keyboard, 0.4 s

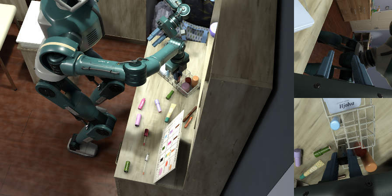R 158 1636 1106, 9 99 -7, 72 -2 69, 19. L 40 1595 1276, -73 37 -57, -48 -87 5, 38. Base. Camera 1722, 1 86 52, 100 -1 0

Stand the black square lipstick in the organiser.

R> f19 x19
